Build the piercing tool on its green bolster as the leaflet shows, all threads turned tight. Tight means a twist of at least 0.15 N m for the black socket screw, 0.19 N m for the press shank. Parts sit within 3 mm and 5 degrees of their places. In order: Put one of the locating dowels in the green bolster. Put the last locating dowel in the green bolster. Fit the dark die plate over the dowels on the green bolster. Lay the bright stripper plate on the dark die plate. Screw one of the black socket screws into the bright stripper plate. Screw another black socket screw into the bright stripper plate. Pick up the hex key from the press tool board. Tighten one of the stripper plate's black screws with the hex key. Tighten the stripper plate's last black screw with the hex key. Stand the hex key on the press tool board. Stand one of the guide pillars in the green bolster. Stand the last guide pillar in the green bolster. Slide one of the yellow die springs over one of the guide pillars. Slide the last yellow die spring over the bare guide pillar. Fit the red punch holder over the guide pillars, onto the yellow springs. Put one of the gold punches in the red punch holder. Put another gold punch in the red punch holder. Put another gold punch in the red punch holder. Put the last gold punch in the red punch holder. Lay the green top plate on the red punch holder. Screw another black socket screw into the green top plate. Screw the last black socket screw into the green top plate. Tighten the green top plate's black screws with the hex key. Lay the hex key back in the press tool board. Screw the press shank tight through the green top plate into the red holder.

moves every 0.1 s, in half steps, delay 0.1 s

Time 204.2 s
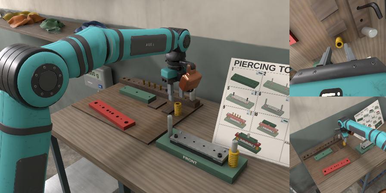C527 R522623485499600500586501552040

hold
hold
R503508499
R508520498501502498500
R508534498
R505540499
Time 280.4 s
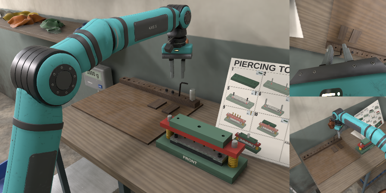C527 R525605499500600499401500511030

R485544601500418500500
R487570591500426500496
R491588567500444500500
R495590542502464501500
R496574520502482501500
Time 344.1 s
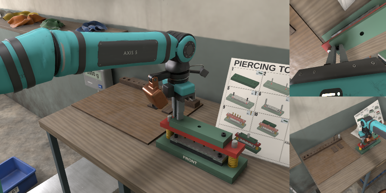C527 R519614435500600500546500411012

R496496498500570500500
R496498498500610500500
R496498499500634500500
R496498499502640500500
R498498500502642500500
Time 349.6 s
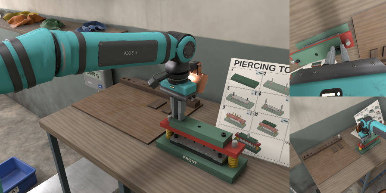C527 R518615435500600499422501562018

R499498498500356500500
R497498499501358502500
R498498499501358502500
R498498498500358500500
R498498500500356500500
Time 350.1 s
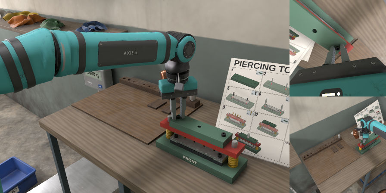C527 R518615435500600500407500464018

R498496499500356500500
R498496499500356500500
R499498499500356500500
R497498499500356500500
R497498499500358500500
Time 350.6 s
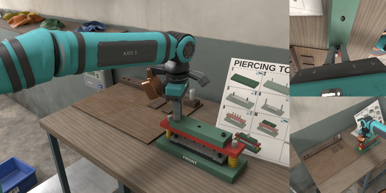C527 R519615435500600500485500401018

R498498500500366500500
R498496500500404500500
R498496500500448500500
hold
R496498498500496500482
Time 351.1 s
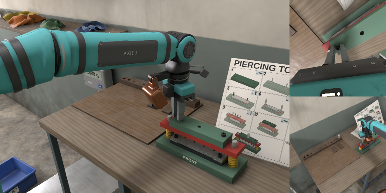C527 R519615435500600501546501411018

hold
hold
hold
R496498498500508500500
R496498498500546500500
R496498498500590500500
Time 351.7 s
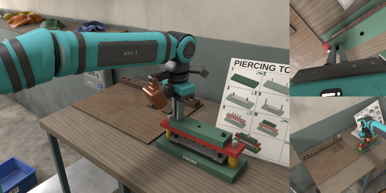C527 R519615435500600501544501410011

R496498498500624500500
R496498499500638500500
R496498500500642500500
R498498498500644500500
R497498499500644500500
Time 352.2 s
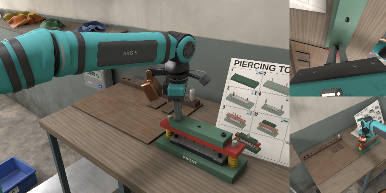C527 R519615435501600500458500409011

R497498499500646500500
R497498500500644500500
R496498499502644501500
R496498498502642501500
R496498499500644500500
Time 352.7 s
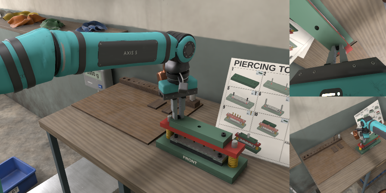C527 R519615435500600500400500492011

R498498498500644500500
R498498499500644500500
R497498499500642500500
R497498500500642500500
R497498500500644500500
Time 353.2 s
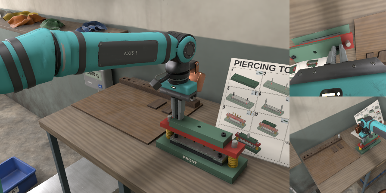C527 R519615435500600500443500582011

R497498498500644500500
R496498499500644500500
R496498500500642500500
R498498498500642500500
R497498499500642500500
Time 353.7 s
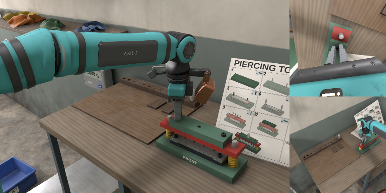C527 R518615435500600500542500591011

R497498499500644500500
R497498500500644500500
R497498498500644500500
R496498498500644500500
R496498499500644500500
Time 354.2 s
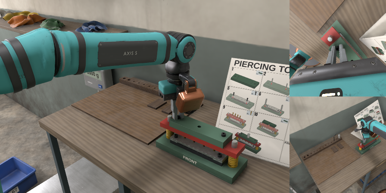C527 R519615435500600500600500509011

R498498500500636502500
R498498498500596502500
R497498499500552500500
hold
hold
